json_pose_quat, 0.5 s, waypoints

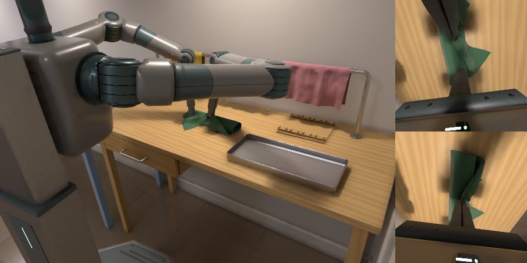R 613 -192 857, 5 25 -97, -98 21 0, 2. L 632 -79 838, 0 0 -100, -98 20 0, 0. Base. Camera -428 -751 1419, 75 46 -48, 48 -87 -8
{"right": {"position": [0.613, -0.192, 0.857], "rotation": [0.101, -0.624, 0.770, 0.081], "gripper": 0.002}, "left": {"position": [0.632, -0.079, 0.838], "rotation": [0.003, 0.631, -0.776, 0.001], "gripper": 0.000}, "base": [0.000, 0.000, 0.000]}

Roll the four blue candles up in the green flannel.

{"right": {"position": [0.607, -0.190, 0.846], "gripper": 0.004}, "left": {"position": [0.632, -0.078, 0.836], "rotation": [0.003, 0.631, -0.776, -0.001]}}
